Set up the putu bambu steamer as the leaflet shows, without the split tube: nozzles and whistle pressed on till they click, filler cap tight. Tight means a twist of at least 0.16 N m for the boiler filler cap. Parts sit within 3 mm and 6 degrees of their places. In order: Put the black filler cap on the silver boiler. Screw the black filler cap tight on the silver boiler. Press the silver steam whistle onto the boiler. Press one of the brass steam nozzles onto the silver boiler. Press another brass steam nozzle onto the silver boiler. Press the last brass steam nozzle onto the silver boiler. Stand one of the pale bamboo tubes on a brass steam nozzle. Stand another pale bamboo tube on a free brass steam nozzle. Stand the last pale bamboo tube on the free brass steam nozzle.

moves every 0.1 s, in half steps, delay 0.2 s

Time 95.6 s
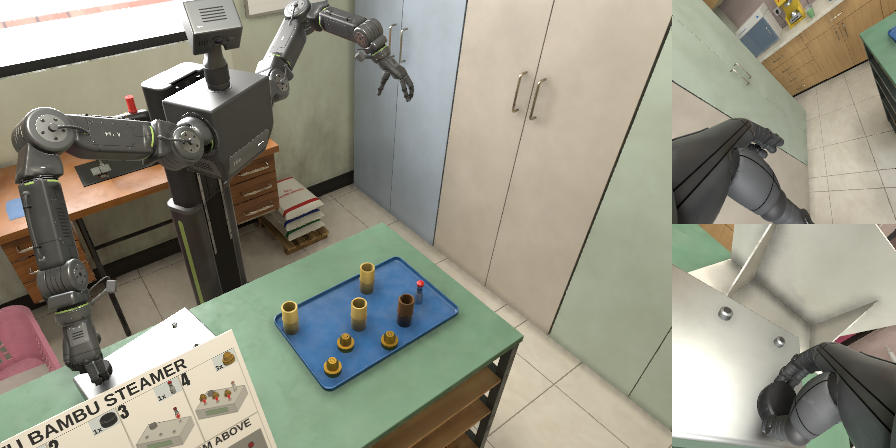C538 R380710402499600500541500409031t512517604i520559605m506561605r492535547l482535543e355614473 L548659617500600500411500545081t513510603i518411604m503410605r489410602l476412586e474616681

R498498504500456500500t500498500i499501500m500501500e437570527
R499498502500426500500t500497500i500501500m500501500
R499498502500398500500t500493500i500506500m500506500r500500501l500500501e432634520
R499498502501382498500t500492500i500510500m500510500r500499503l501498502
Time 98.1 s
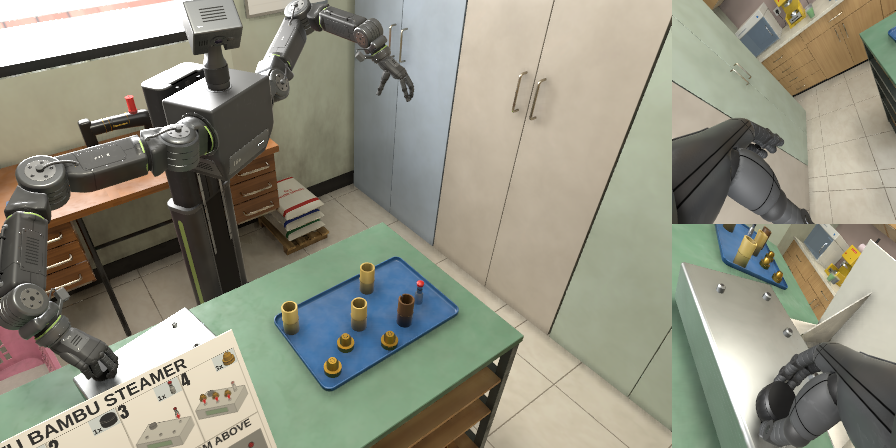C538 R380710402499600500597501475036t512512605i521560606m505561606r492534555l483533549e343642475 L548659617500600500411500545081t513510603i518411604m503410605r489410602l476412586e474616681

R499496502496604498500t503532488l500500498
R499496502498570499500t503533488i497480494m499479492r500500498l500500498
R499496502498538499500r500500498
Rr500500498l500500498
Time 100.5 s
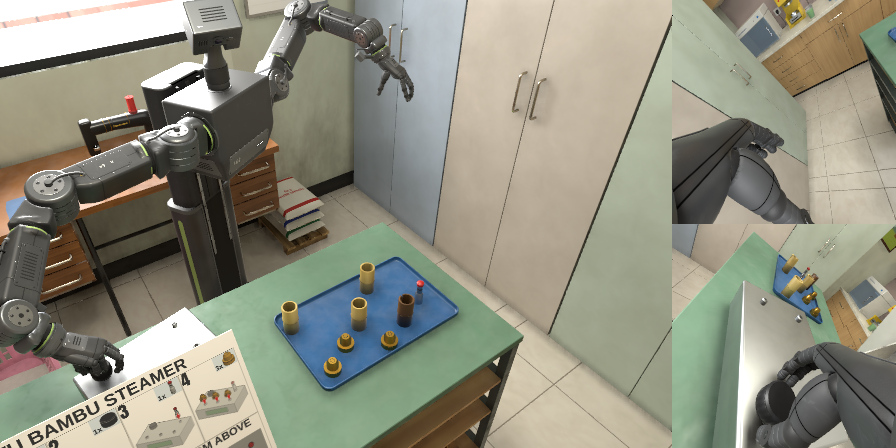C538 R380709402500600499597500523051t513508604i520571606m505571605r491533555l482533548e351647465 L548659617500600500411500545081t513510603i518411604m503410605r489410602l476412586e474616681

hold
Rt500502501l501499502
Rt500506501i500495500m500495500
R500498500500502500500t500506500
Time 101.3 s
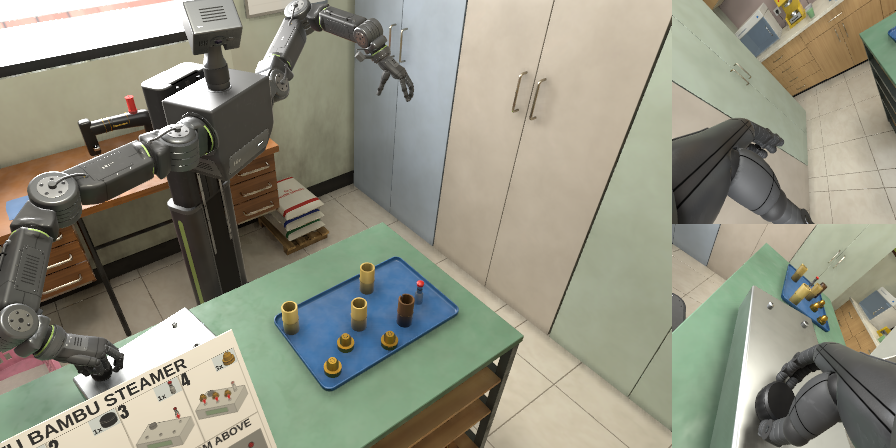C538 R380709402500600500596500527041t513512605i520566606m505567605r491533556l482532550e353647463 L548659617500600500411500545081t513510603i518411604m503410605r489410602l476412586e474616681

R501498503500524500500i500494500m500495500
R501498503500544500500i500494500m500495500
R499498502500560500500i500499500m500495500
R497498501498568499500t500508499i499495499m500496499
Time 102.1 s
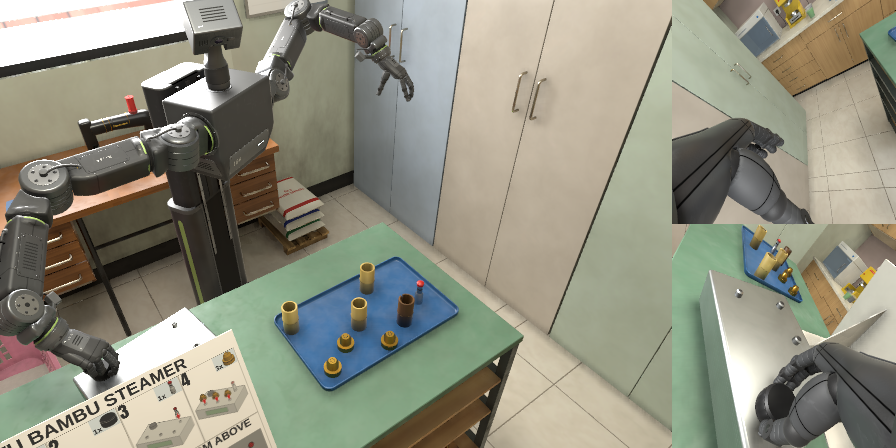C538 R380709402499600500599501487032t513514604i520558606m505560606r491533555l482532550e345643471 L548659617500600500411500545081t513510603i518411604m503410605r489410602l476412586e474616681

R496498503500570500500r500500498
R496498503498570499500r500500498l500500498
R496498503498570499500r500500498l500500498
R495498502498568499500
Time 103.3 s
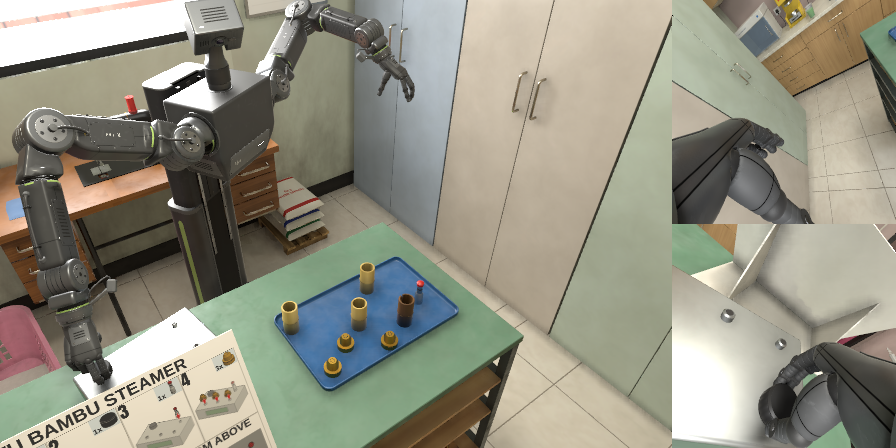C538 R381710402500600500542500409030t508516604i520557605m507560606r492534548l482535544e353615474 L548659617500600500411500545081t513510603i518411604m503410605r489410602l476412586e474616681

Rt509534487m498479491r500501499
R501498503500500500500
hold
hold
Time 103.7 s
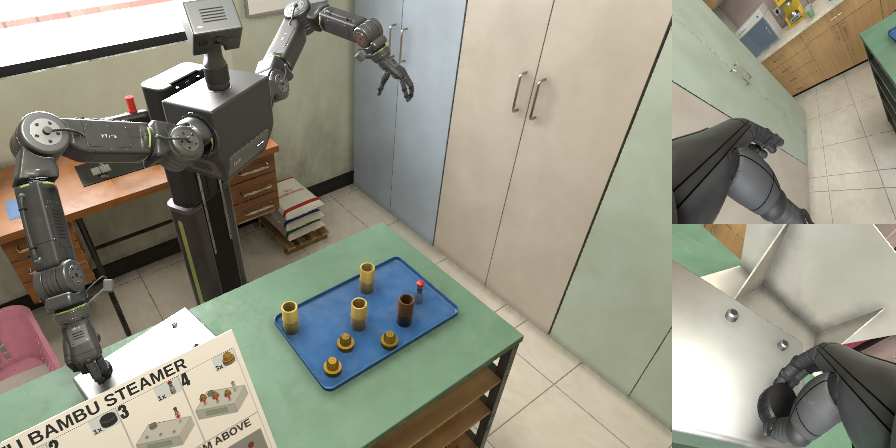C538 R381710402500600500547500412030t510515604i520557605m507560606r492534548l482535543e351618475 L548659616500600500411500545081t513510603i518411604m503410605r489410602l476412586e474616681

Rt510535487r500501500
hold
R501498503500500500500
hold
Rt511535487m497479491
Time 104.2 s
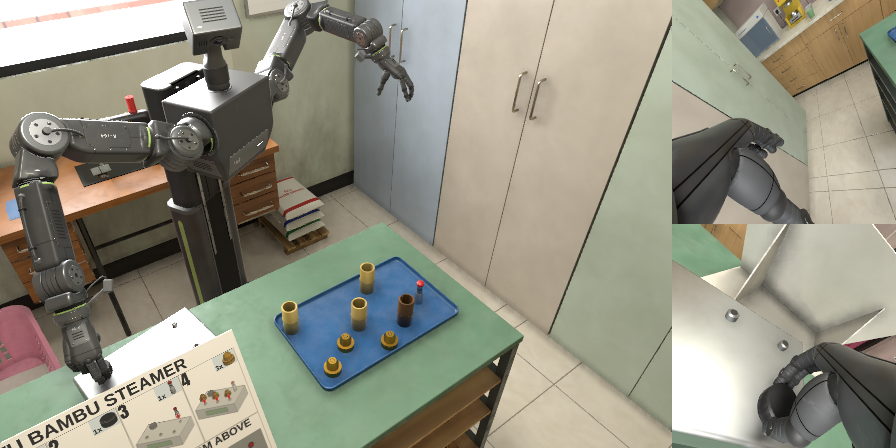C538 R381710402501600500547500412030t510515604i520557605m507560605r492536547l482535543e351618475 L547659616500600500411500545081t513510603i518411604m503410605r489410602l476412586e474616681

hold
Rt508524494i499487496m499486495
R498498504t502506499i500497499m502496499
R498498504502500501500t500499500i500501500m502501500
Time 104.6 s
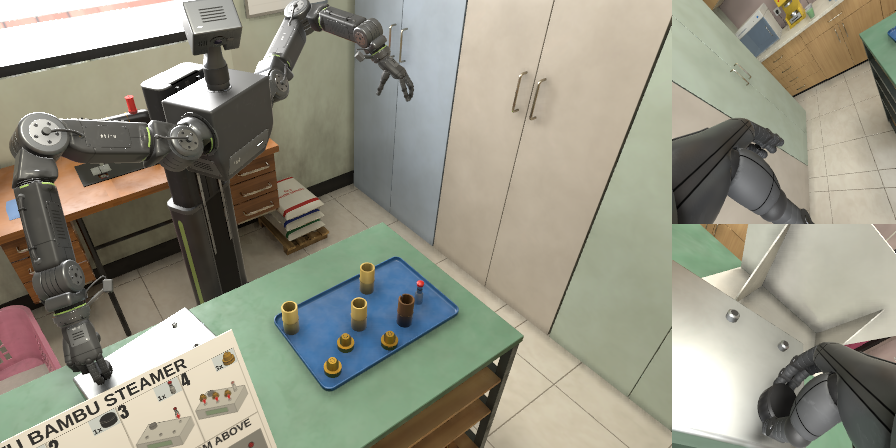C538 R381710402501600500548500412030t511515604i519557605m504559605r492536547l482535543e350618475 L547659617500600500411500545081t513510603i518411604m503410605r489410602l476412586e474616681

R498498504502498501500t500499500i499502500m501502500
R498498504499496502500t500498500i499502500m501502500
R499498502500496500500t500498500i500502500m501502500
R499498502500496500500t501495500i500507500m501506500r500500501l500500501
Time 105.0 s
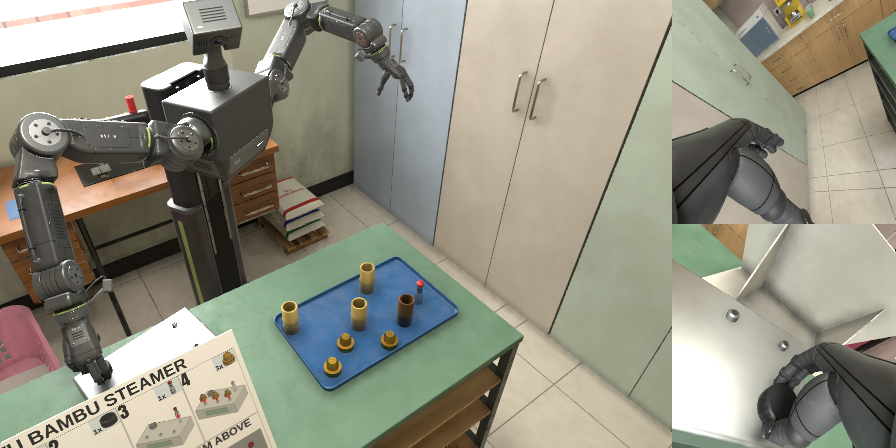C538 R381710402500600500548500412035t510513604i520559605m506562606r492536547l482535543e350618475 L547659617500600500411500545081t513510603i518411604m503410605r489410602l476412586e474616681

Rt501492500i500513500m500511499r500499504l500500503
Rt502493500m499509499r500499503l500499503
Rt501496500r500499505l501498505
Rt501499500i500502500r500499504l501498503
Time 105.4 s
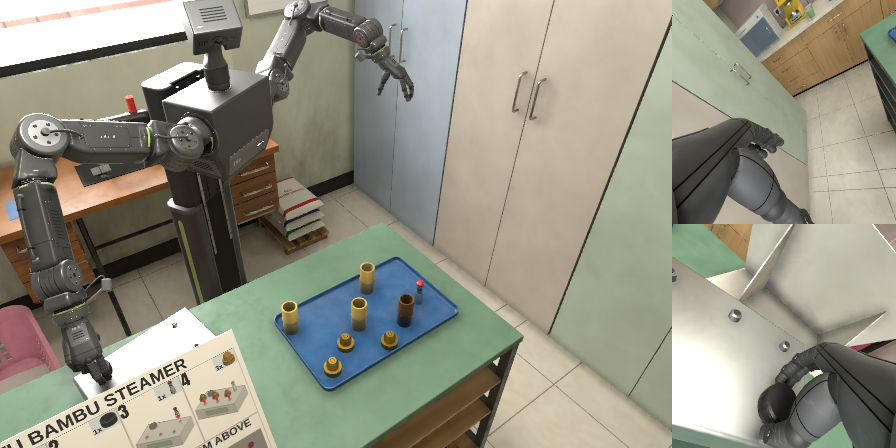C538 R381709402500600500550500413045t511509604i520566606m507568606r492535548l481535544e349619476 L547659617500600500411500545081t513510603i518411604m503410605r489410602l476412586e474616681

Rm499500500r500499504
Rt501503500m499499500l500500502
R497498501500498500500t501504500
R495498502500496500500t501513500i500495500m500495500r500500499l500500501
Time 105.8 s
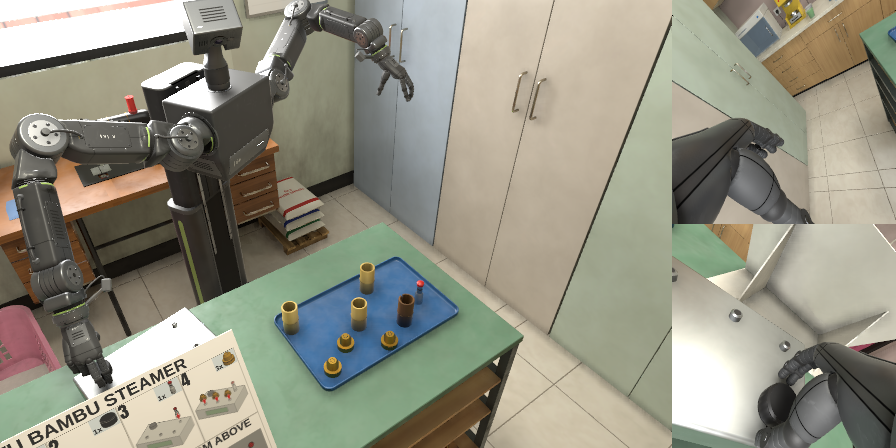C538 R381709402500600500550500413055t512505604i520573606m506573605r492534553l482533548e349619476 L548659617500600500411500545081t513510603i518411604m503410605r489410602l476412586e474616681

R495498502500492500500t500501500i500498500m500498500r500500501
R496498503498486499500i500498500
R497498501500462500500
R500498500500430500500
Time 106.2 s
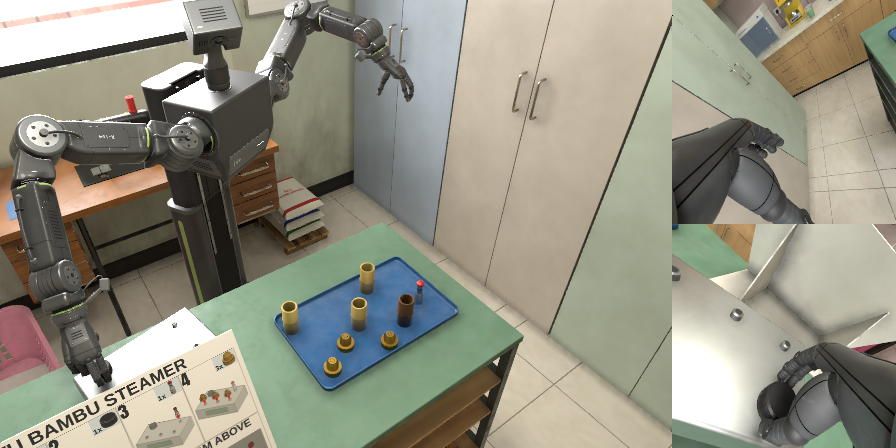C538 R380709402500600500552500415045t513512604i520570606m505570605r492534555l482533550e348620476 L548659617500600500411500545081t513510603i518411604m503410605r489410602l476412586e474616681

R500500500500402500500e463620497
R500500500498386499500
R500500500498380499500
R502498501498380499500
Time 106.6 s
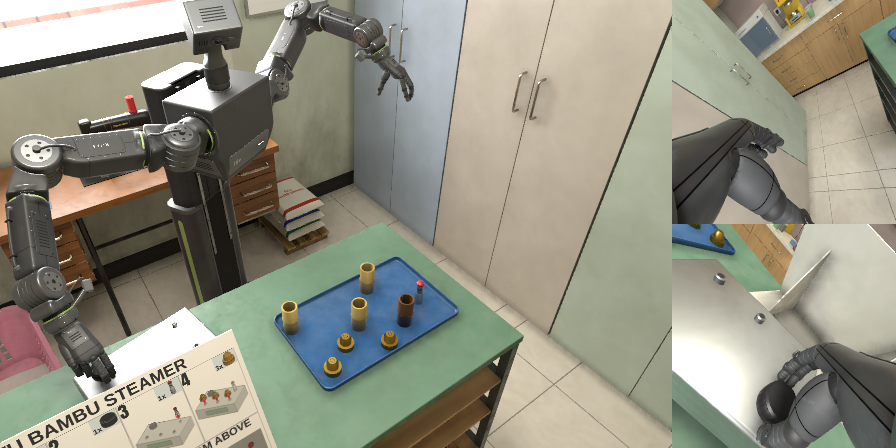C538 R380709402499600501580501440049t513508604i520570606m505570605r492534556l482533550e341633479 L547659617500600500411500545081t513510603i518411604m503410605r489410602l476412586e474616681

R502496501500386500500
R502496501500398500500e571518426
R502498501500424500500
hold
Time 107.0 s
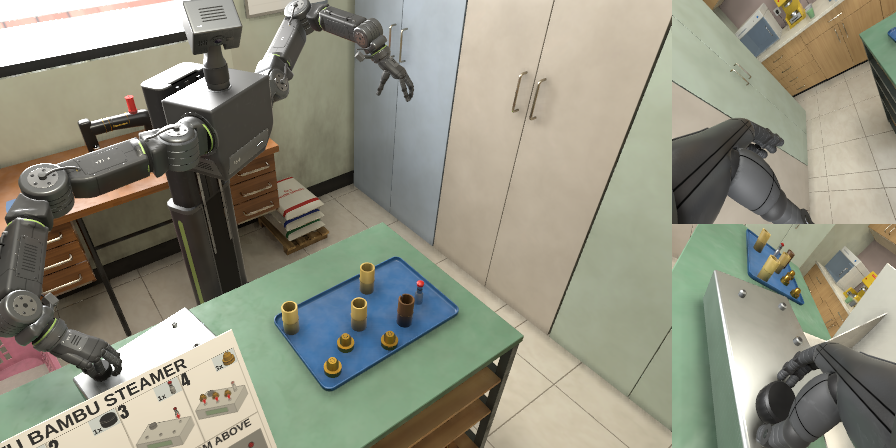C538 R380709402500600500600500502049t513508604i520570606m505570605r492534556l482533550e346646471 L547659617500600500411500545081t513510603i518411604m503410605r489410602l476412586e474616681

R501500503502482501500
hold
hold
R499498502
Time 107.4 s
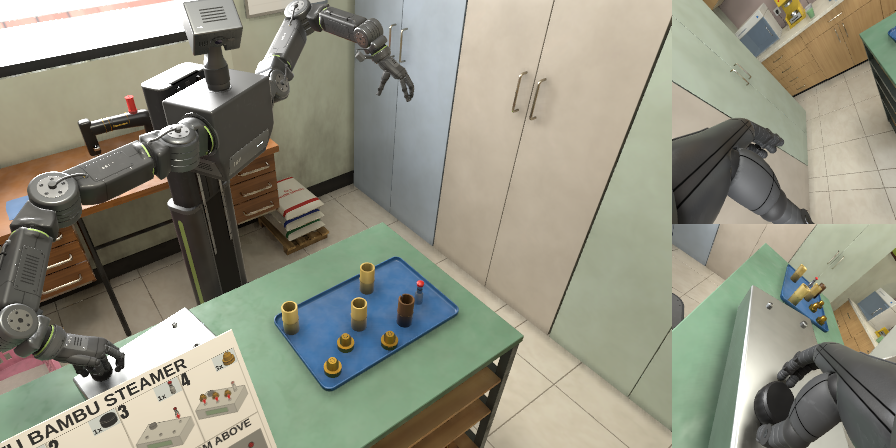C538 R380709402501600500596499528049t513508604i520570606m505570605r492534556l482533550e353647463 L548659617500600500411500545081t513510603i518411604m503410605r489410602l476412586e474616681

Rt500504500i500497500m500496500
R499498502500502500500t500505500i500496500m500495500
R499498502500504500500t500505500i500496500
Rt500505500i500495500m500495500
R499498502500506500500t500504500i500495500m500495500
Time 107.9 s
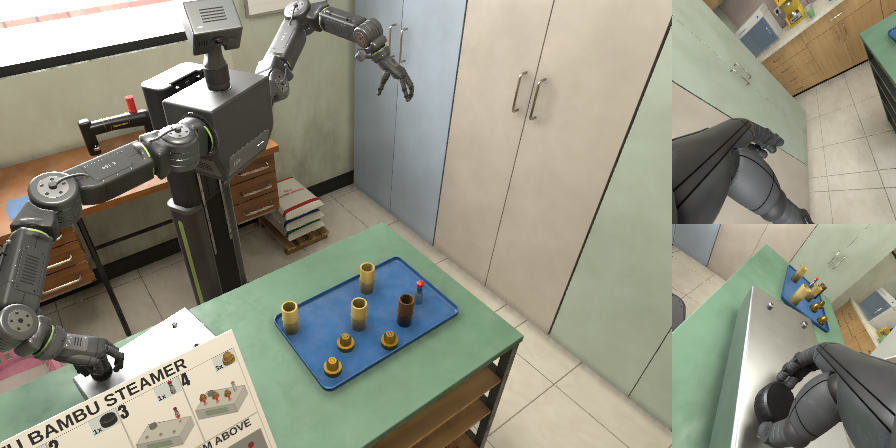C538 R380709402500600500596500527043t513511604i520568606m505567605r492534556l482533550e353647463 L548659617500600500411500545081t513510603i518411604m503410605r489410602l476412586e474616681

R499498502500508500500t500499500i500494500
R501498503500516500500i500494500m500495500
R501498503500530500500i500494500m501500500e479486519
R499498502500544500500t501510499i500495499m500497499r500500499
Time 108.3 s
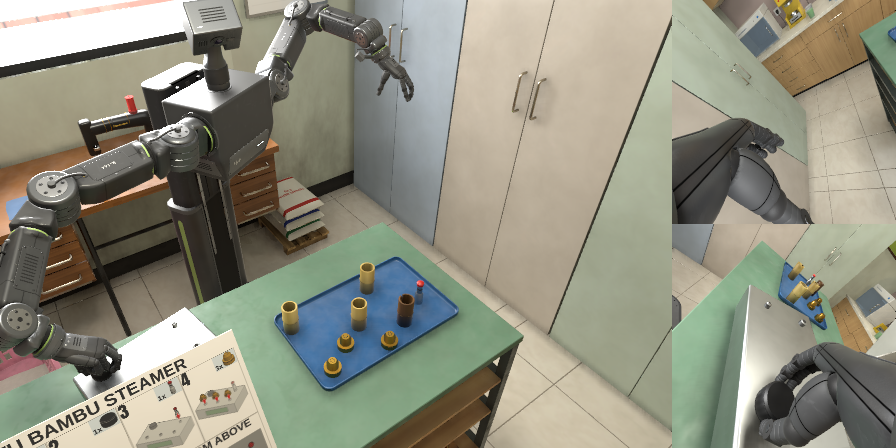C538 R380709402500600501597500524037t512513604i520562606m505562605r492534556l482533550e353647464 L547659617500600500411500545081t513510603i518411604m503410605r489410602l476412586e474616681

R497498501500554500500t502523496i499491497m500492497r500500498l500500498
R497498501498560499500t503534490i498485495m499485495r500500497
R500498500498562499500t505534488i497482494m499483494l501500498e460490545
R500498500498562499500t507535487i497480493m499481493r500500498l501501498
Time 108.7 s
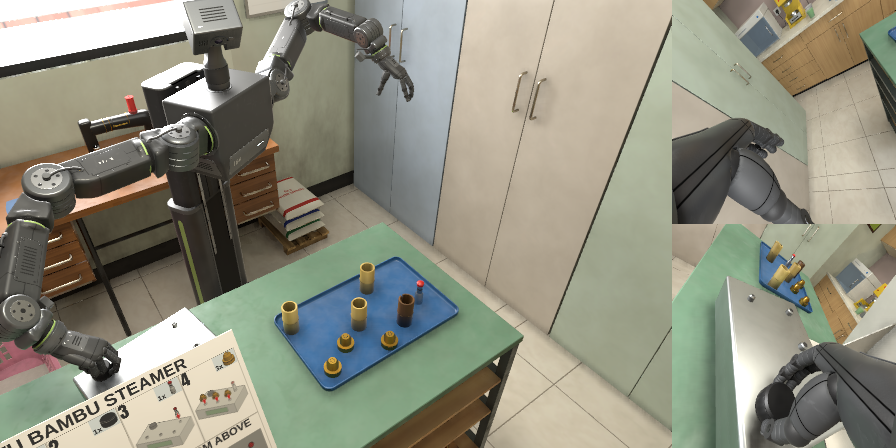C538 R380709402500600501600500501033t511515604i521560605m506561605r492534554l482533549e349644467 L548659617500600500411500545081t513510603i518411604m503410605r489410602l476412586e474616681

R500498500500562500500t510534488i497480494r500500498
R500496500500558500500t512534488r500500498l500500498
R498496499500548500500t514534487i496482494r500500498l500500498
R500500500500488500500
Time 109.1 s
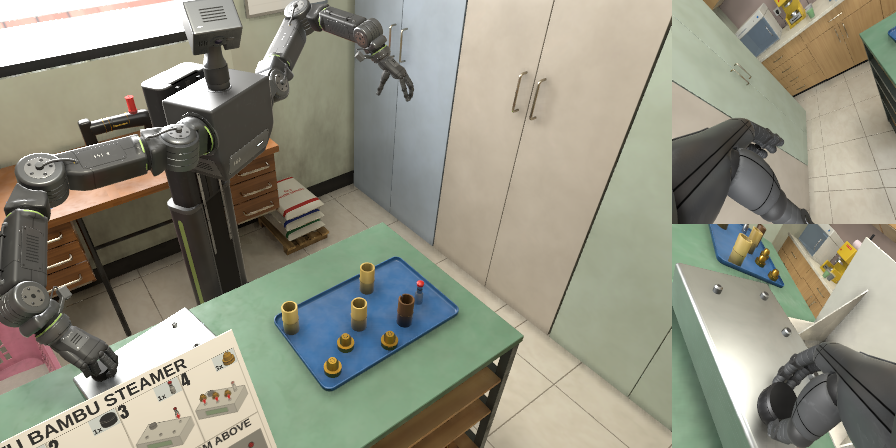C538 R380710402500600500595500467030t505516604i522557605m506561605r492534552l483534547e343642474 L547659617500600500411500545081t513510603i518411604m503410605r489410602l476412586e474616681

Rt518535487r500500498l500500498
hold
hold
Rt516536486i496482494r500501499l500501499
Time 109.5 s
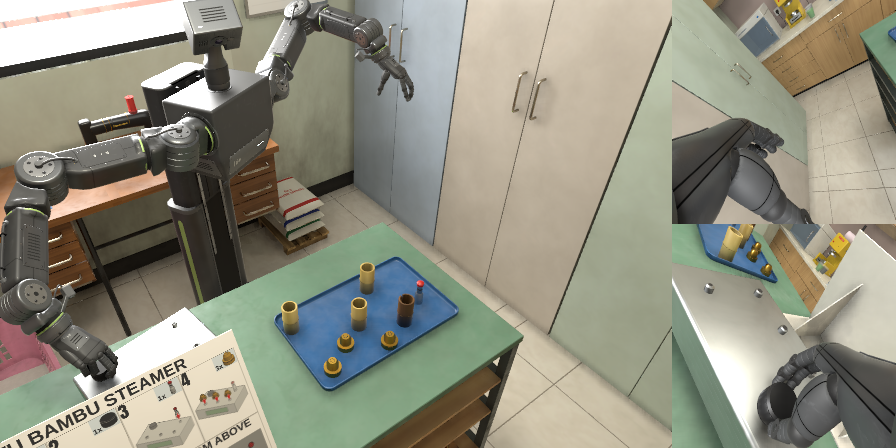C538 R380710402500600500594500465030t505516604i522557605m506560605r492534550l482534545e342642475 L548659617500600500411500545081t513510603i518411604m503410605r489410602l476412586e474616681

R499500502500500500500t511523494i497489497m499489496
R499500502500498500500t502504500i499498500m500498500r500500501l500500501
Rt500499500i500501500m500501500r500499501l500499501
R499500502500496500500t500499500i500501500m500501500
Rt501499500i500502500m500502500
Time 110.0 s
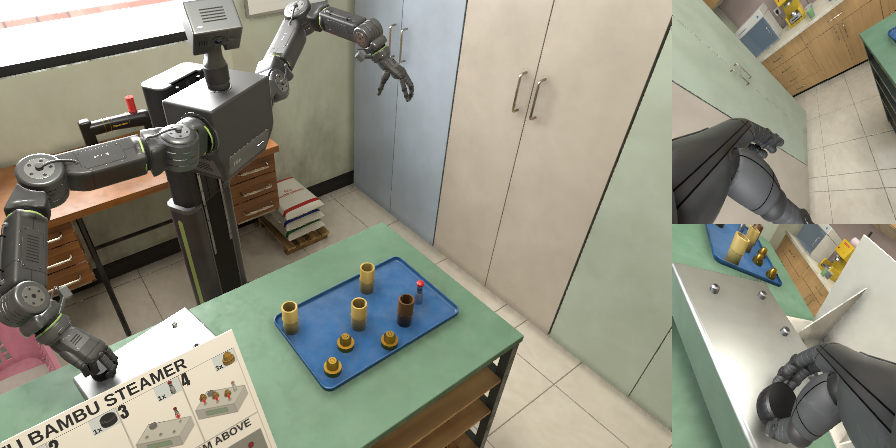C538 R380710402500600501595500470031t507516604i522558605m505560605r492534548l482534543e343643475 L547659617500600500411500545081t513510603i518411604m503410605r489410602l476412586e474616681

R500500500500496500500t501498500i500502500m500502500
Rt503493500i499507500m500507500r500500501l500500501
Rt504490500i499512500m500512500r500500502l500500502
Rt504492500m500510500r500500504
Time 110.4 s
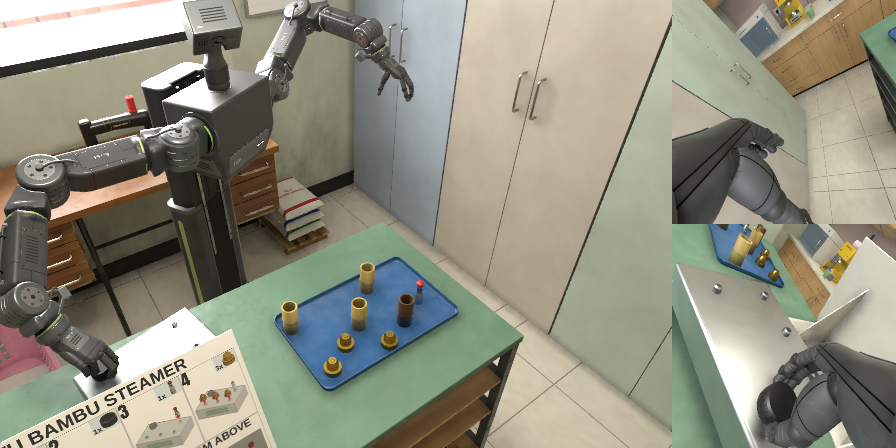C538 R380710402500600501596500472036t507513604i522561605m505563605r492533549l482533544e343643474 L547659617500600500411500545081t513510603i518411604m503410605r489410602l476412586e474616681

Rt503497500i499507500m500505500r499501503
Rt502500500r500501503l500500501
Rr500500502l500500501
Rt501501500r500500502l500500501
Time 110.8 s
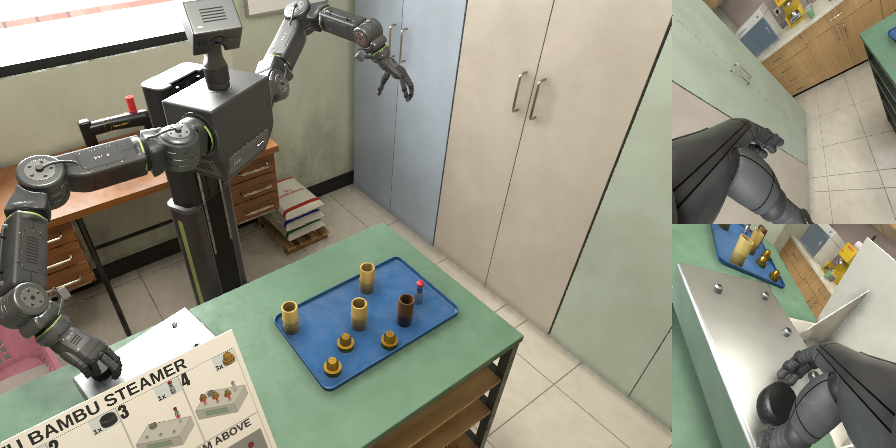C538 R380710402500600501596500472056t511504604i521572606m505574605r492533553l482533546e343643474 L547659617500600500411500545081t513510603i518411604m503410605r489410602l476412586e474616681

Rl500500501
Rl501499503
Rl500500501
Rl500500501
Rl500500501
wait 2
R501480503
R507460504
R534442512500498500500
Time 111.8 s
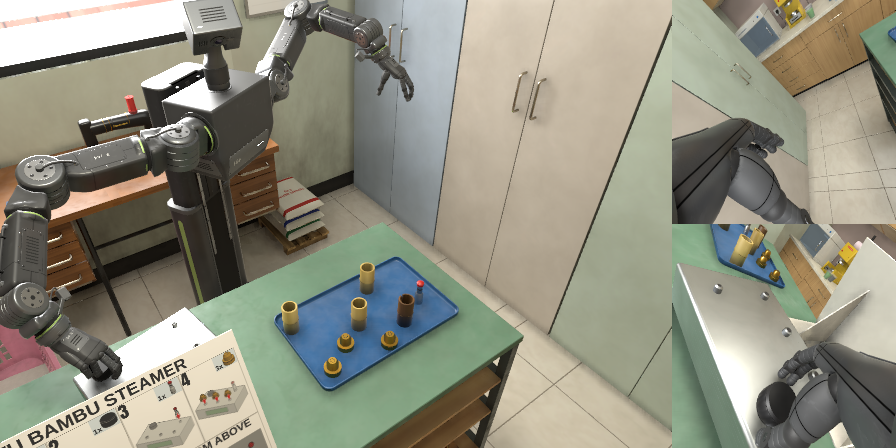C538 R380710402500600501596500472055t512506604i520573606m505574605r492534555l482533550e343643474 L547659617500600500411500545081t513510603i518411604m503410605r489410602l476412586e474616681

R566438524e500460509
R599448534500496500500
R621462540
R631476543500496500500
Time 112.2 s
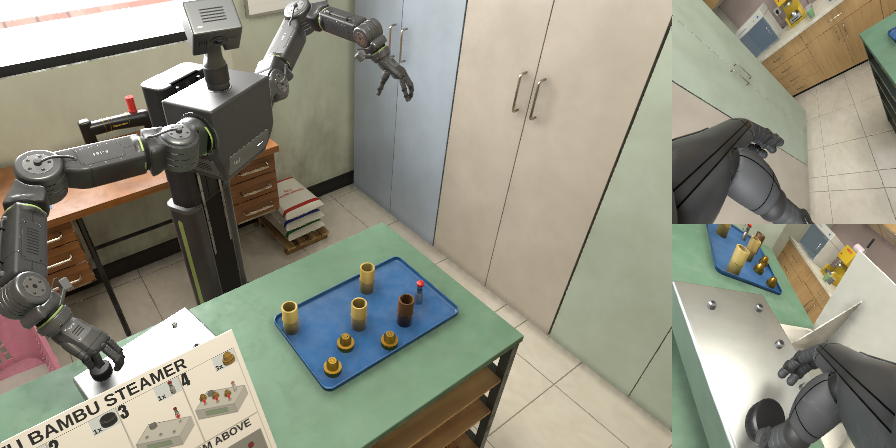C538 R384702403500600501596500473055t512506604i520573606m505574605r492534555l482533550e343640475 L547659617500600500411500545081t513510603i518411604m503410605r489410602l476412586e474616681

R634482544
R634484544499496497500
R633484546499496497500
R633486546
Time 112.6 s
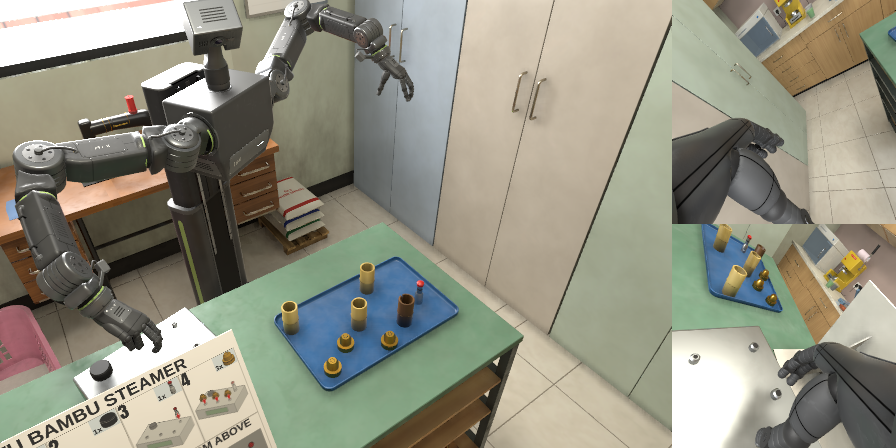C538 R405697410499600500597501475055t512506604i520573606m505574605r492534555l482533550e345634474 L548659617500600500411500545081t513510603i518411604m503410605r489410602l476412586e474616681

R635486547501496498500
R635486547501496498500
R634486544501494498500
R633486546
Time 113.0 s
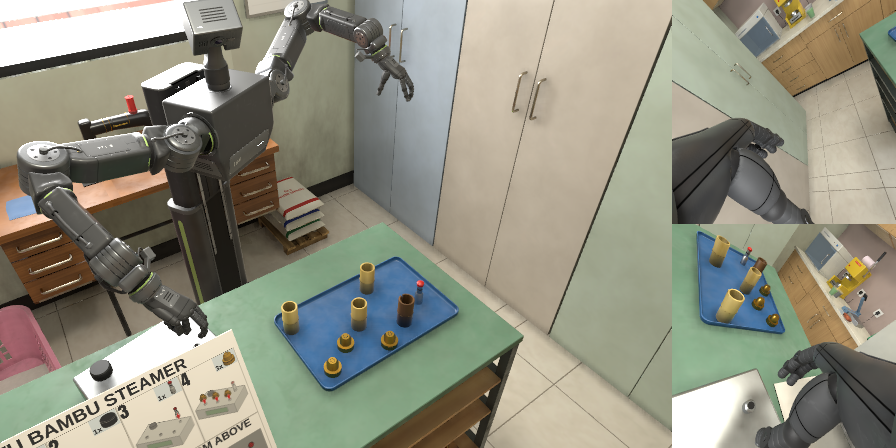C538 R426695416499600500597501476055t512506604i520573606m505574605r492534555l482533550e351632468 L548659617500600500411500545081t513510603i518411604m503410605r489410602l476412586e474616681

R633486546499496497500
R633486546499496497500
R634484544
R632484544498496499500
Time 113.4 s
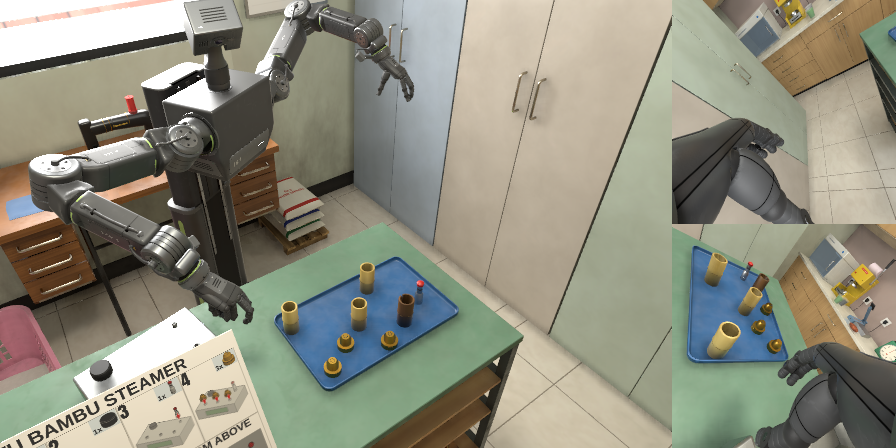C538 R449693423499600501598501479055t512506604i520573606m505574605r492534555l482533550e361635459 L548659617500600500411500545081t513510603i518411604m503410605r489410602l476412586e474616681

R632484544
R632488545
R632492548499498497500
R631498552
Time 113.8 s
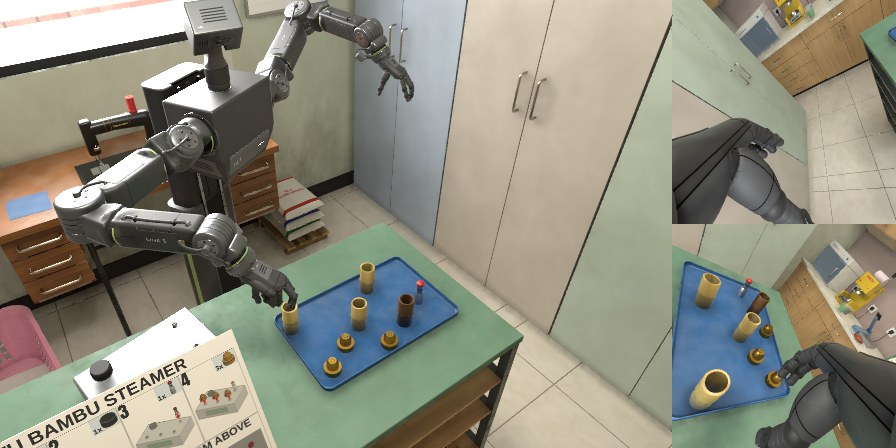C538 R468691429499600500598501481055t512506604i520573606m505574605r492534555l482533550e375650450 L548659617500600500411500545081t513510603i518411604m503410605r489410602l476412586e474616681

R632504554498500499500
R628514557498502499500
R627522559498504499500e632534512
R624530560498506499500e621518518
